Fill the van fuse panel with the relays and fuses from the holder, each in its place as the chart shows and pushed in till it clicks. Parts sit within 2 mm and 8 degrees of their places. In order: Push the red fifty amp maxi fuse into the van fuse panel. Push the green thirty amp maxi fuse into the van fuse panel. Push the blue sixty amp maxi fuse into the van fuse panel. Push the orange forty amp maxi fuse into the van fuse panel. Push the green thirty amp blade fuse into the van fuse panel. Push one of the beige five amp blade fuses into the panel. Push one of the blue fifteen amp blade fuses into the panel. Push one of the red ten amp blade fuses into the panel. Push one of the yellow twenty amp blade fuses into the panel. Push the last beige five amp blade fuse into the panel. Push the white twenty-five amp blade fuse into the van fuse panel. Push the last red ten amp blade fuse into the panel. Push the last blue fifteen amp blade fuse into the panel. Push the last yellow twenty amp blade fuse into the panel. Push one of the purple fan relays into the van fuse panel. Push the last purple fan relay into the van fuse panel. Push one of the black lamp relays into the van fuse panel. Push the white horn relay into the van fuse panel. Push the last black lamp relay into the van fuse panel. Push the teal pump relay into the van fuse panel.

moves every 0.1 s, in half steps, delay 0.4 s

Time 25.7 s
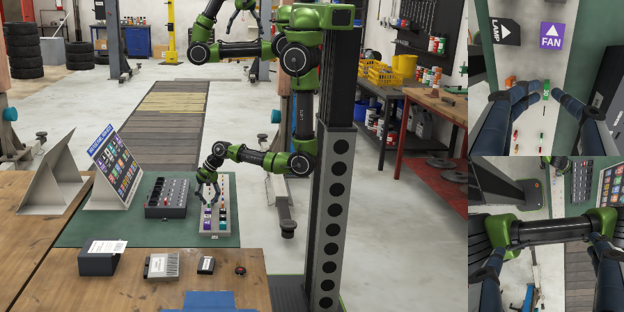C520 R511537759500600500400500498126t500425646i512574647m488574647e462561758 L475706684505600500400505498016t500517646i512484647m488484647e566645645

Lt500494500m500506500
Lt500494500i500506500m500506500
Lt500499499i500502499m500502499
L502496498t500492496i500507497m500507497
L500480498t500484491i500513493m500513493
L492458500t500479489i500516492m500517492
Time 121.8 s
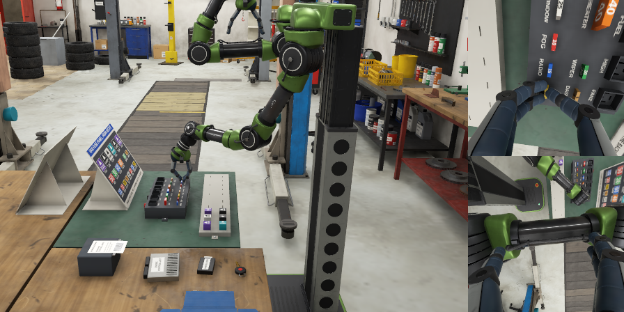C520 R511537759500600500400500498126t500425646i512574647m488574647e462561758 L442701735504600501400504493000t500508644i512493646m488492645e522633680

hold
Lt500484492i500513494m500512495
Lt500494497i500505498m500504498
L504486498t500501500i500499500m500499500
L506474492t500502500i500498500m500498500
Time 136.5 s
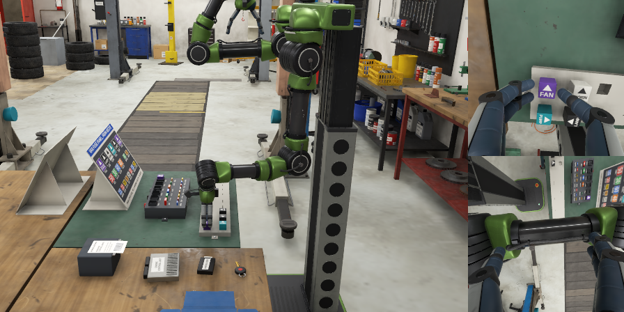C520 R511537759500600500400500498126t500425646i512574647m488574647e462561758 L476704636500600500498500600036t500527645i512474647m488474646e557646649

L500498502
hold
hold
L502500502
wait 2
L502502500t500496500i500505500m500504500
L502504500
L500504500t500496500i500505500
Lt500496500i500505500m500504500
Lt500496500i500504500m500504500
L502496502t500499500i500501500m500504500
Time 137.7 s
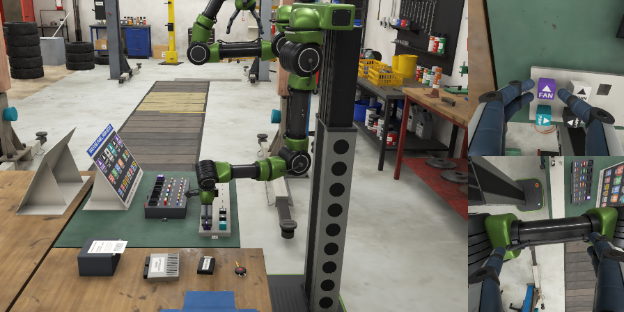C520 R511537759500600500400500498126t500425646i512574647m488574647e462561758 L476705637500600500498500600035t500526645i512474647m488474646e557646649

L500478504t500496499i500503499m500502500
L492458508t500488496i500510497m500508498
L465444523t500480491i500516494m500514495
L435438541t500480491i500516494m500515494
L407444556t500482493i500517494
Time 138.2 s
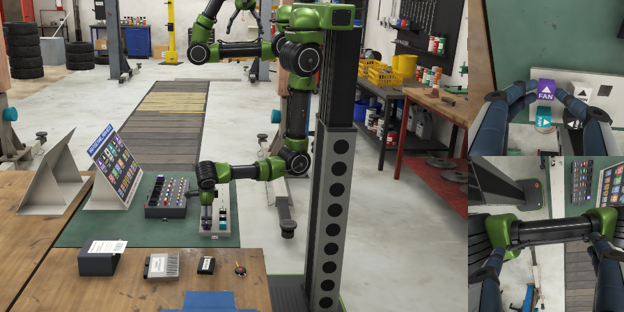C520 R511537759500600500400500498126t500425646i512574647m488574647e462561758 L476705637500600500498500600026t500522646i512480647m488479646e557646649

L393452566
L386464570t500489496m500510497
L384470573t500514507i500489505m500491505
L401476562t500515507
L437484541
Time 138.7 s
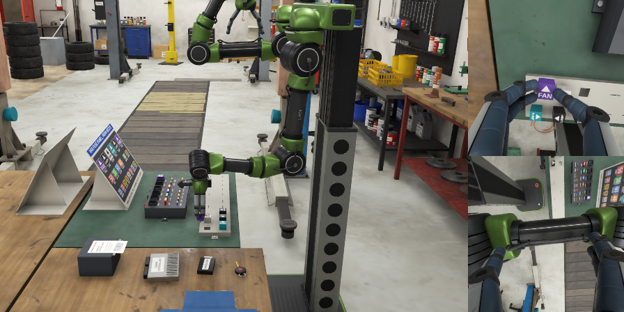C520 R511537759500600500400500498126t500425646i512574647m488574647e462561758 L467695642500600500498500600009t500512641i512486645m488485644e551645647

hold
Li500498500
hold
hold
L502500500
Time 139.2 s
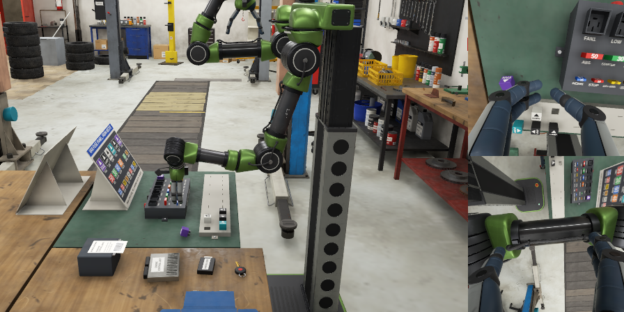C520 R511537759500600500400500498126t500425646i512574647m488574647e462561758 L445690655501600499498501600015t500517645i512484646m488484646e532642647

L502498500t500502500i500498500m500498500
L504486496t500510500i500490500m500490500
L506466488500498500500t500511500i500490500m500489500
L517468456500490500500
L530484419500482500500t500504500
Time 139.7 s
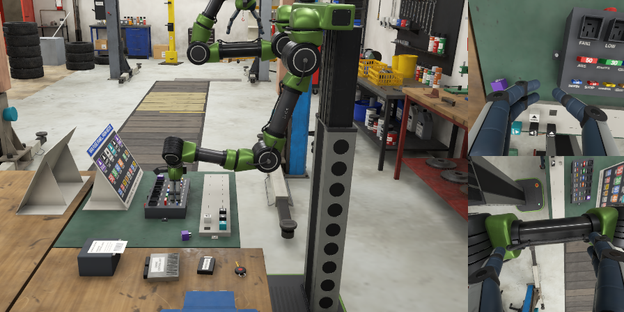C520 R511537759500600500400500498126t500425646i512574647m488574647e462561758 L445689656500600500498500600019t500518645i512483647m488483647e531642647

L543512387500476500500
L547534373500474500500
L545552381500476500500
L538562399500478500500
L530562427498484500500
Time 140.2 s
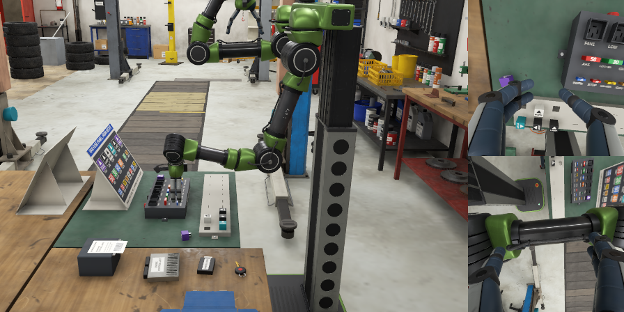C520 R511537759500600500400500498126t500425646i512574647m488574647e462561758 L446685650500600500493500600039t500529645i512473647m488472647e533642645

L519558452498490500500
L511546474
L506536488
L504524496
hold
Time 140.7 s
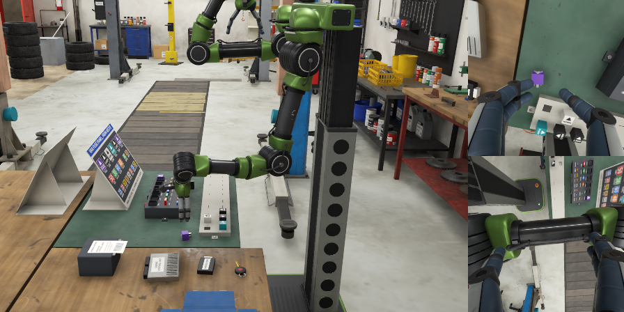C520 R511537759500600500400500498126t500425646i512574647m488574647e462561758 L454695627500600501477499597040t500529645i512472647m488472647e539643642

hold
hold
L502498502
hold
hold
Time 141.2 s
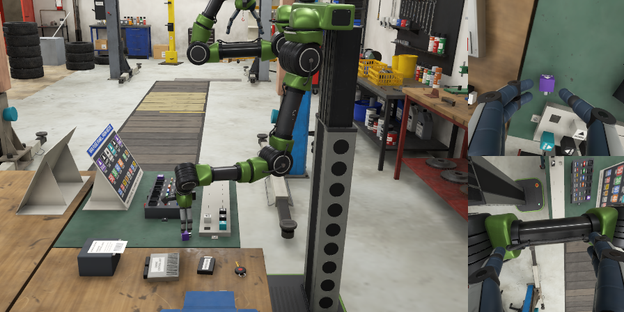C520 R511537759500600500400500498126t500425646i512574647m488574647e462561758 L456703624500600500475500597040t500529645i512472647m488472647e540643641

L502510502
L502522502
L502522500
L500512500
hold
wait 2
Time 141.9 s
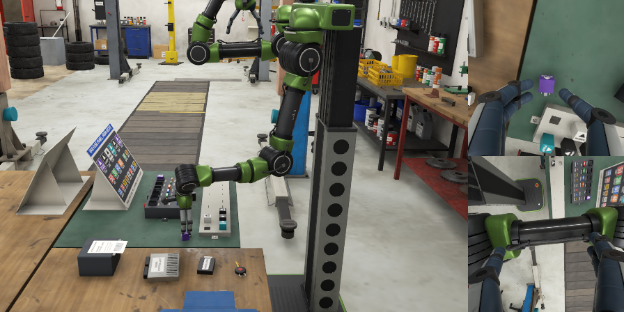C520 R511537759500600500400500498126t500425646i512574647m488574647e462561758 L456704624500600500475500597040t500529645i512472647m488472647e540643641

L502512502500498500500
L502524502
L502530502500498500500
L502526502
L502518502
hold
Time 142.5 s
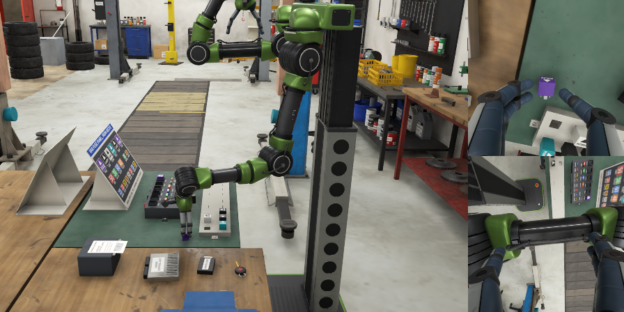C520 R511537759500600500400500498126t500425646i512574647m488574647e462561758 L456706624500600500475500597040t500529645i512472647m488472647e539643641

L502502500
hold
hold
Lt500492500i500508500m500509500
Lt500498500i500502500m500502500
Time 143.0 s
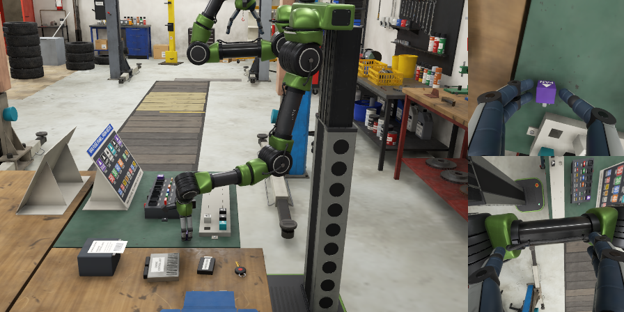C520 R511537759500600500400500498126t500425646i512574647m488574647e462561758 L456712624500600500474500597040t500529645i512472647m488472647e539643641

L502498500t500493498i500506499m500506499
Lt500495500i500505500m500505500
Lt500496500
Lt500497501i500504500m500504500
Lt500498499i500502499
Lt500491497i500506498m500507498
Lt500485494i500511496m500511496
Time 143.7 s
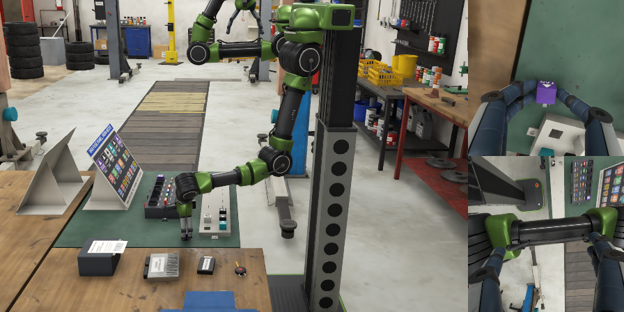C520 R511537759500600500400500498126t500425646i512574647m488574647e462561758 L456712624500600500474500597028t500523645i512478646m488478646e539643641

hold
Lt500485495i500513496m500513496
Lt500486495
hold
hold
L502490500
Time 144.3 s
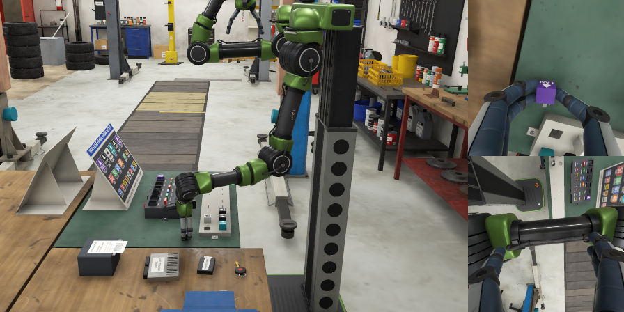C520 R511537759500600500400500498126t500425646i512574647m488574647e462561758 L456712624500600500474500597023t500520644i512480646m488480647e539643641

L502484500
L502476500
L502476500
L502474500
L502474500
L502470502
L502470502
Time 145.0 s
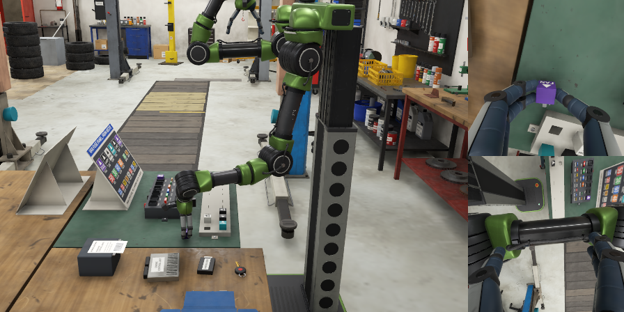C520 R511537759500600500400500498126t500425646i512574647m488574647e462561758 L456709624500600500474500597023t500520644i512480646m488480647e539643641

L502476502
hold
hold
hold
hold
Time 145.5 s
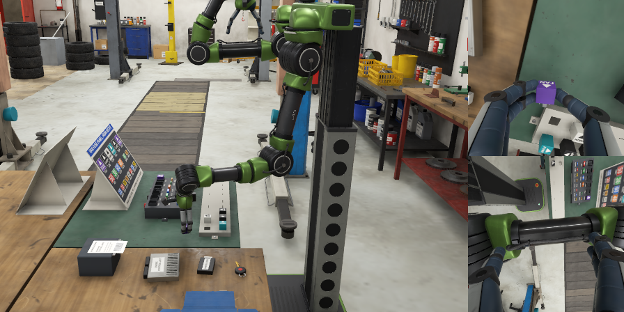C520 R511537759500600500400500498126t500425646i512574647m488574647e462561758 L456704624500600500474500597023t500520644i512480646m488480647e540644642

L502480500500500502500
L500464502500498508500
L498458506502490518500
L498466512503484530500
L496474514507478536500
L494480516509474540500
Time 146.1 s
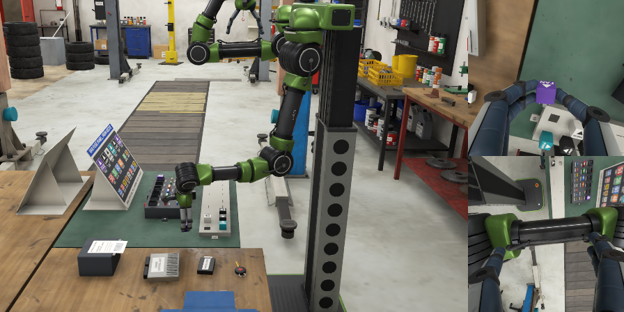C520 R511537759500600500400500498126t500425646i512574647m488574647e462561758 L456701624500600500474500597023t500520644i512480646m488480647e540644642

L492484518513470538500
L492488520513470538500
L492488522515468536500
L492490522515466534500
L492490522517464534500
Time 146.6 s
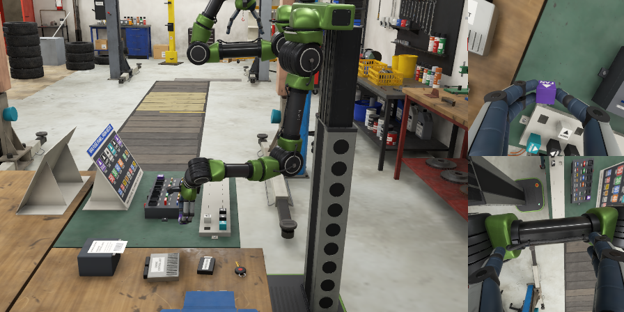C520 R511537759500600500400500498126t500425646i512574647m488574647e462561758 L454695627478598502463489592023t500520644i512480646m488480647e550645645

L491490524517464532500
L491492524519464530500
L491492526519464528500
L491492528519462526500
L491492530521460524500
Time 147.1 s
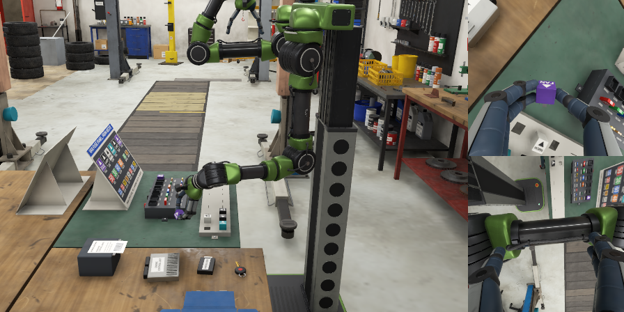C520 R511537759500600500400500498126t500425646i512574647m488574647e462561758 L451693631454589505448469579023t500520644i512480646m488480647e562645652

L491492532522460522500
L493494532522460520500
L495494530522462516500
L497496528520464512500
L497494526518466510500
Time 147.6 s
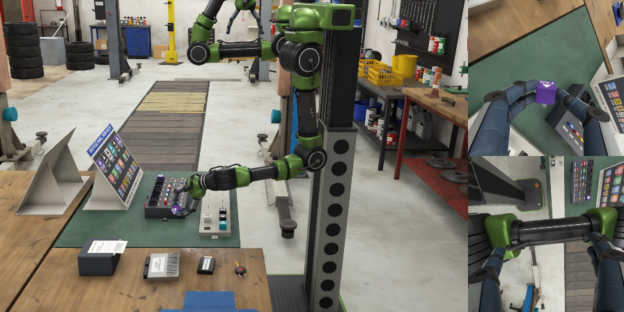C520 R511537759500600500400500498126t500425646i512574647m488574647e462561758 L448691637438578502437448558023t500520644i512480646m488480647e573644655

L497496524516470506500
L499496524516472504500
L499496524514474502500
L499494524514474500500
L500494522514474498500
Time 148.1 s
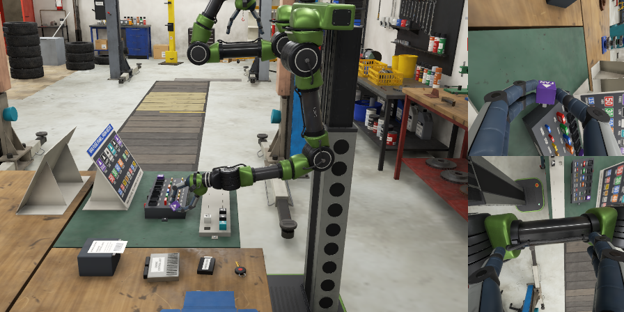C520 R511537759500600500400500498126t500425646i512574647m488574647e462561758 L446690642430572495431435532023t500520644i512480646m488480647e581643653

L500494522516474496500
L500496522516474494500
L501496524516474492500
L503496524516474492500
L503496524516472488500
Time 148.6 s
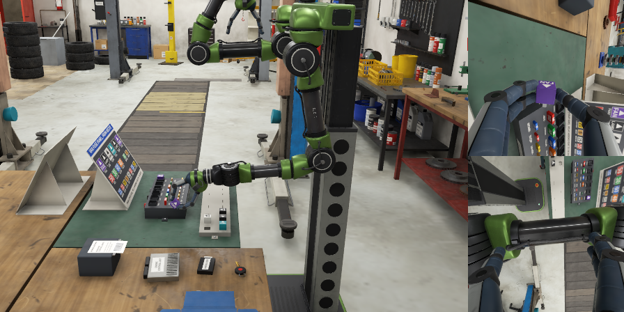C520 R511537759500600500400500498126t500425646i512574647m488574647e462561758 L446690647431572489427432511023t500520644i512480646m488480647e582642649

L503496524518470486500
L503496526520468482500
L505496528520468480500m500513495
L505496526520468480500
L505496524520470478500
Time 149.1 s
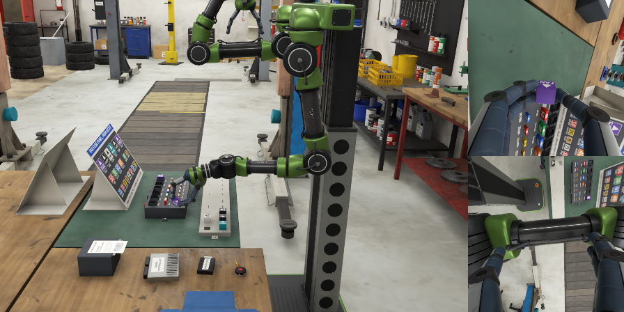C520 R511537759500600500400500498126t500425646i512574647m488574647e462561758 L446689651438577485423437489023t500520644i512480646m488480647e579643646

L508498522518472478500
L508498520516476478500
L506498518514478480500
L506498516514480480500
L506498514514482480500
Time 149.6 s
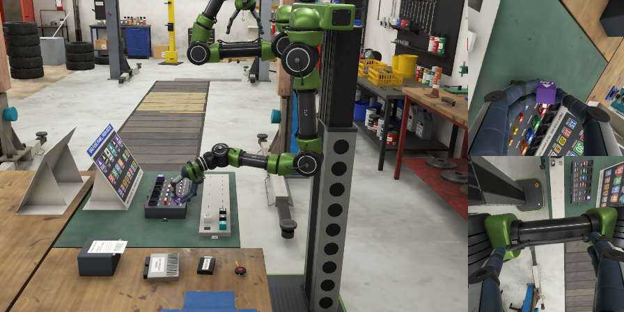C520 R511537759500600500400500498126t500425646i512574647m488574647e462561758 L447689656453587485421451463023t500520644i512480646m488480646e571645645

L506498512512482480500
L506498512510484482500
L506498510510486482500
L506498510510486482500
L504498508508488484500
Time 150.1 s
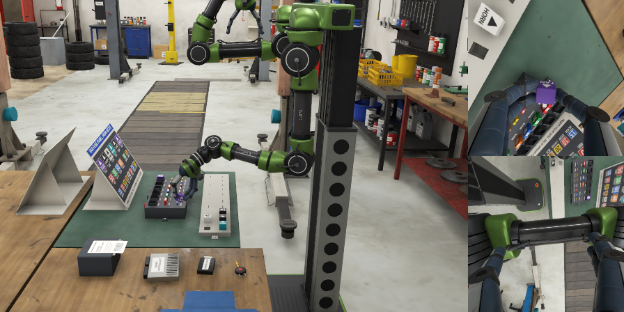C520 R511537759500600500400500498126t500425646i512574647m488574647e462561758 L448689660467594489422467447023t500520644i512480646m488480646e563645648

L504500508508488484500
L504500508508490484500
L504500508506490486500
L506500508506492486500
L504500506506492488500
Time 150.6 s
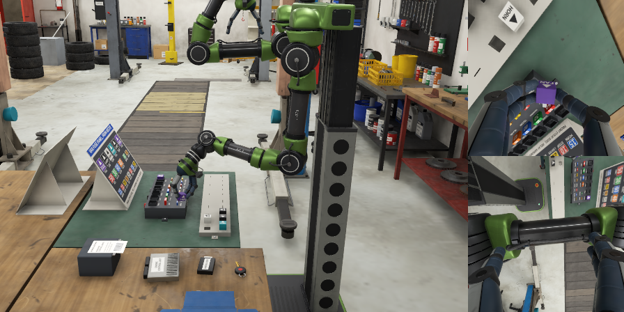C520 R511537759500600500400500498126t500425646i512574647m488574647e462561758 L449689662480598493425480437023t500520644i512480646m488480646e556646650

L504500506506492488500
L504500504504494488500
L504500504504494488500
L504502504504494488500
L504504504504494490500
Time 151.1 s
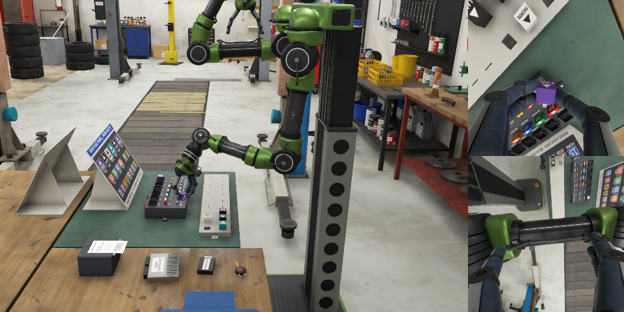C520 R511537759500600500400500498126t500425646i512574647m488574647e462561758 L450690664490599497428491432023t500520644i512480646m488480646e551645652

L502506502502496492500
L502510502
L502510500
hold
hold
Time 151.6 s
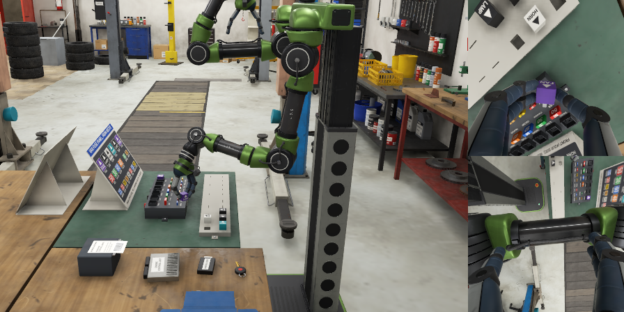C520 R511537759500600500400500498126t500425646i512574647m488574647e462561758 L451690665498600499430498428023t500520644i512480646m488480646e547645653

hold
hold
L502522500
L502542500
L504542500
hold
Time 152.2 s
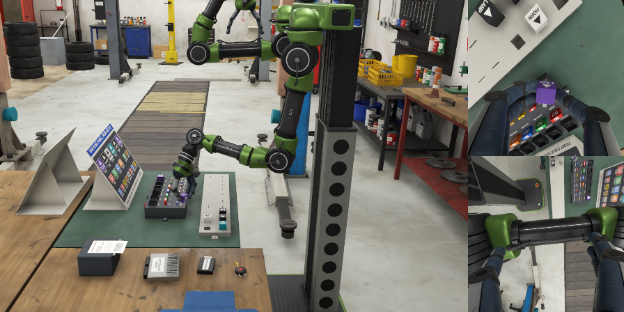C520 R511537759500600500400500498126t500425646i512574647m488574647e462561758 L451692665500600500431500428023t500520644i512480646m488480646e546645653

L502508500502500500500
hold
hold
hold
L502502498
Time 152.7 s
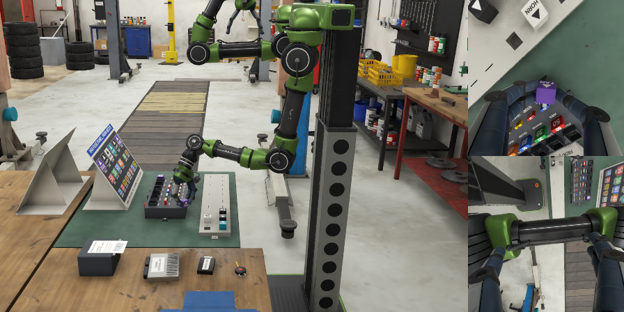C520 R511537759500600500400500498126t500425646i512574647m488574647e462561758 L451698665500600500431500428023t500520644i512480646m488480646e546645653

L502504498
L502506498
L502504500
Lt500487496
L502500500
L502500500
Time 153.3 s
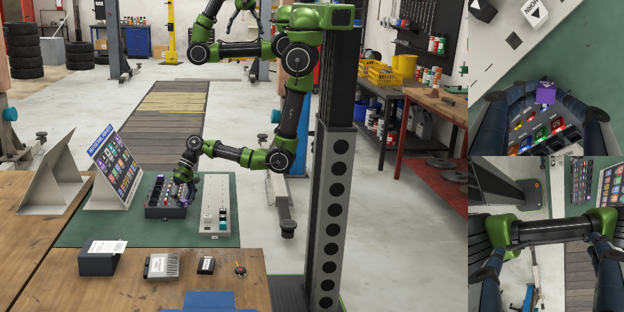C520 R511537759500600500400500498126t500425646i512574647m488574647e462561758 L451698665500600500431500428023t500520644i512480646m488480646e546645653

hold
hold
Lt500493498i500506498m500507498
Lt500499500i500500501m500500501
Lt500501500i500498500m500498500
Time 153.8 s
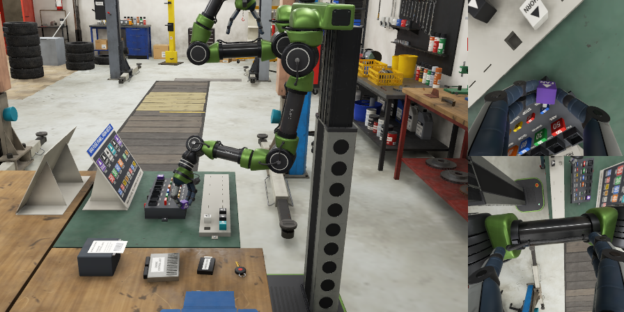C520 R511537759500600500400500498126t500425646i512574647m488574647e462561758 L451699665500600500431500428023t500520645i512481646m488481646e546645653

Lt500503500i500497500m500497500
Lt500504499i500496499m500496499
Lt500504500i500496500
Li500496500m500496500
hold
hold
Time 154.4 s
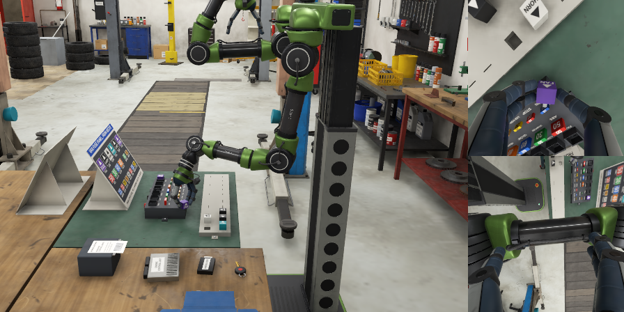C520 R511537759500600500400500498126t500425646i512574647m488574647e462561758 L451699665500600500431500428028t500523645i512478646m488478647e546645653

Lt500501500
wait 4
L502496500
L502492500
L502488500
L502482500
L502476500
L502468500
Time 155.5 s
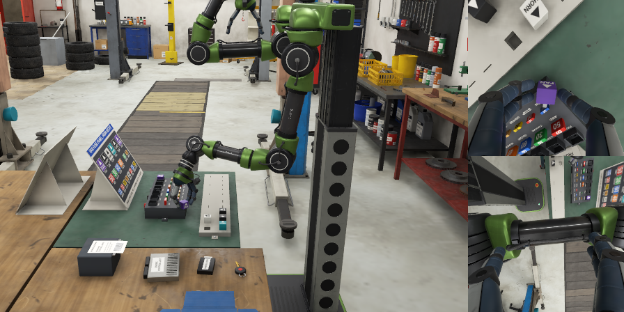C520 R511537759500600500400500498126t500425646i512574647m488574647e462561758 L451699665500600500431500428036t500527645i512474646m488474646e546645653

L502470500
hold
L502490498
hold
hold
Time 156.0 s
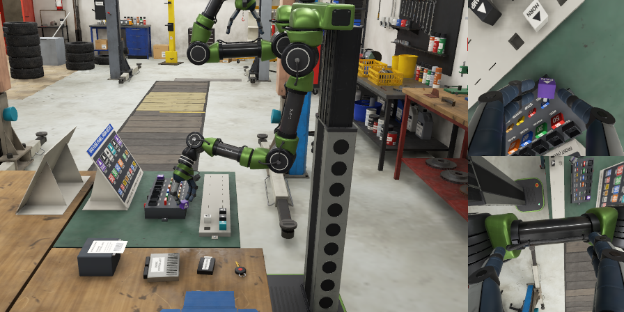C520 R511537759500600500400500498126t500425646i512574647m488574647e462561758 L451695665500600500431500428036t500527645i512474646m488474646e546645653

hold
L500482500498500502500t500502500i500498500m500498500
L500470500498502506500
L496468500496508518500
L496478498493516530500
L494488498491522538500
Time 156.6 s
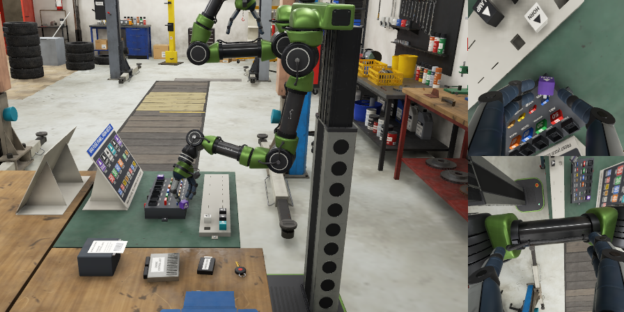C520 R511537759500600500400500498126t500425646i512574647m488574647e462561758 L451693665500600500431500428036t500527645i512474646m488474646e546645653

L492492498491526540500
L492496498491528540500
L492498498489530538500
L494498498489530536500
L494498498489530534500
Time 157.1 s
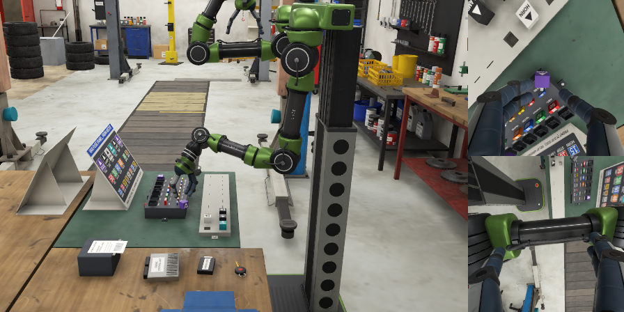C520 R511537759500600500400500498126t500425646i512574647m488574647e462561758 L449689665487599497427488433040t500529645i512472646m488472646e552645651

L494498498491530532500
L496498498491530530500
L498498496491530528500
L500498496491530528500
L500498496491530526500
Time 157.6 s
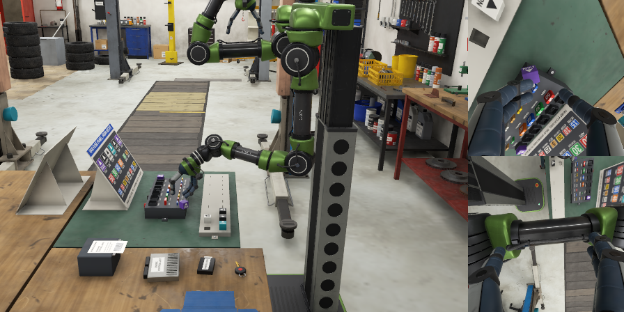C520 R511537759500600500400500498126t500425646i512574647m488574647e462561758 L447688664461592496421464451040t500529645i512472646m488472646e564645647

L500500496493530524500
L502500496494530522500
L504500496494530522500
L506500496494532520500
L506500496494532518500
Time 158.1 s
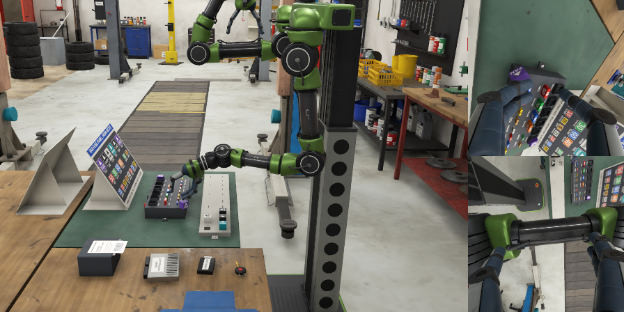C520 R511537759500600500400500498126t500425646i512574647m488574647e462561758 L445687664443582500421446471040t500529645i512472646m488472646e574644645

L506498496494532518500
L508500496494532516500
L510500496494532514500
L510500496494532510500
L512500496496532508500
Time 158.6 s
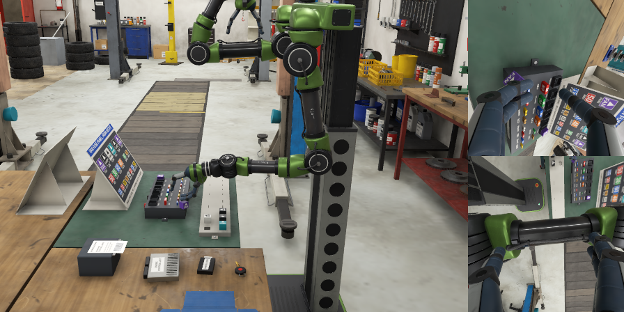C520 R511537759500600500400500498126t500425646i512574647m488574647e462561758 L445687663433574510426434491040t500529645i512472646m488472646e580643646

L512500496496530506500
L514500496496530506500
L514500496494528504500
L514500496494528504500
L514500496494526502500
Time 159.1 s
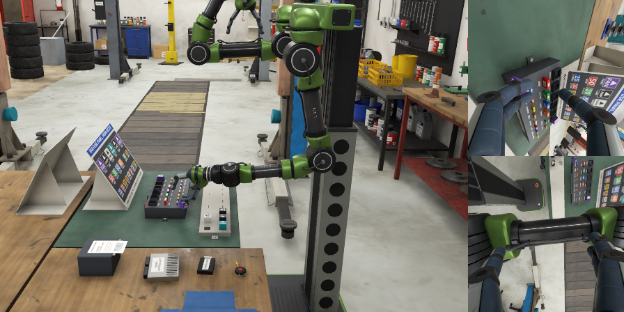C520 R511537759500600500400500498126t500425646i512574647m488574647e462561758 L447687663430568523432427510040t500529645i512472646m488472646e582642650

L512500496496524502500
L512500496496522500500
L512500498496522500500
L512498498496520500500
L510498498496520500500
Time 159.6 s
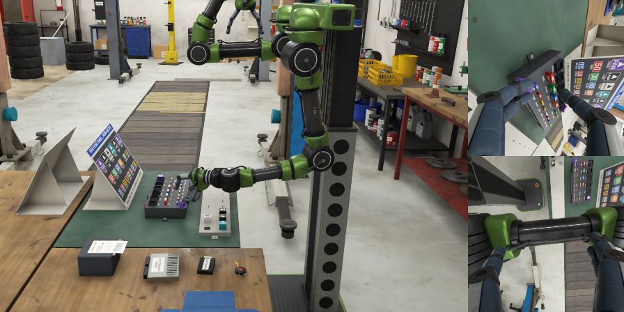C520 R511537759500600500400500498126t500425646i512574647m488574647e462561758 L449687662434567534438426526040t500529645i512472646m488472646e580643653

L510500498496518498500
L510500498496516498500
L510500498496516498500
L510500498496514498500
L508500498496514498500
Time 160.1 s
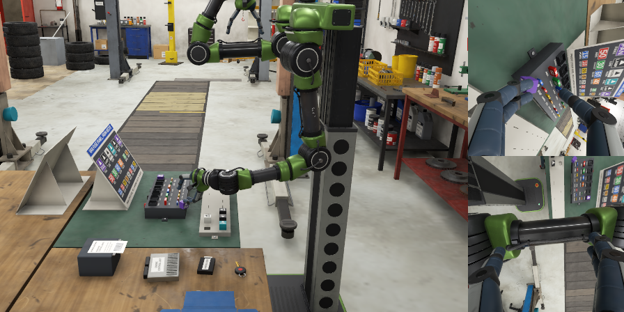C520 R511537759500600500400500498126t500425646i512574647m488574647e462561758 L452688662439568542443426537040t500529645i512472646m488472646e577643655

L508500498498512498500
L508500498498512498500
L506504498
L504508500498506500500
L504508500
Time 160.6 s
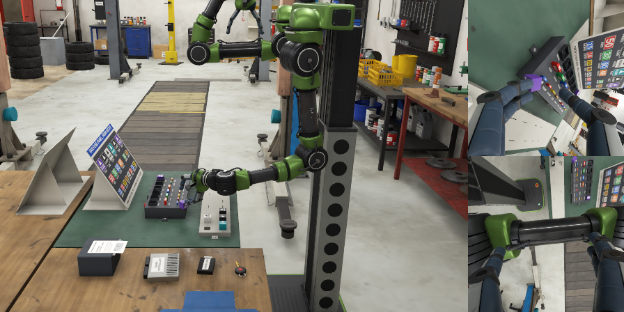C520 R511537759500600500400500498126t500425646i512574647m488574647e462561758 L453688662445570546446428545040t500529645i512472646m488472646e574644655

L502504500500502500500
hold
hold
hold
L502520502508500508500
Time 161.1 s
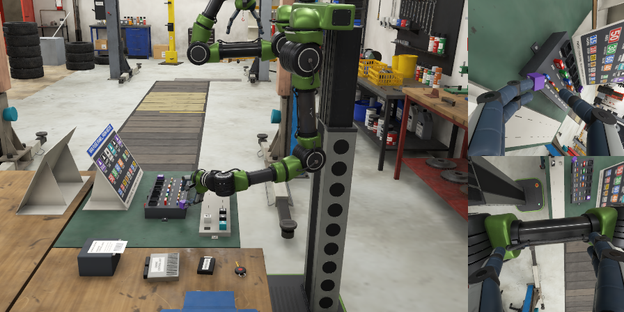C520 R511537759500600500400500498126t500425646i512574647m488574647e462561758 L454689662448571548449429549040t500529645i512472646m488472646e572644654

L502540502518500518500
L502556502523500525500
L502556500525500527500
L502540498520500520500
hold
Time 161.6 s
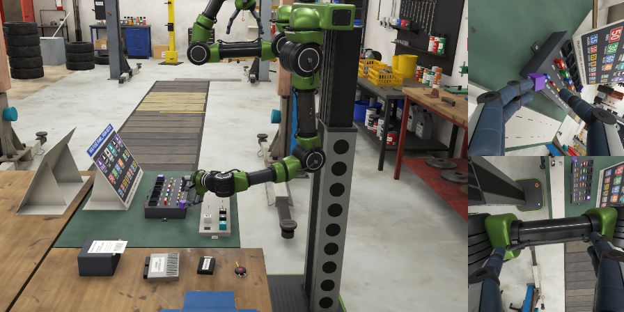C520 R511537759500600500400500498126t500425646i512574647m488574647e462561758 L454690662448570549449429548040t500529645i512472646m488472646e572644654

hold
hold
hold
hold
hold
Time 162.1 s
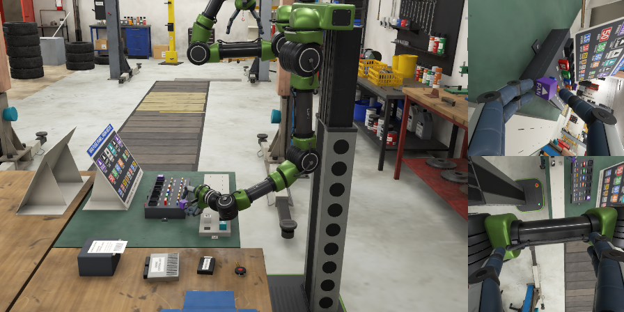C520 R511537759500600500400500498126t500425646i512574647m488574647e462561758 L454699662439554559461416537040t500529645i512472646m488472646e566645653

L496504506
L490506512
L488506514500502500500
L490504512
hold
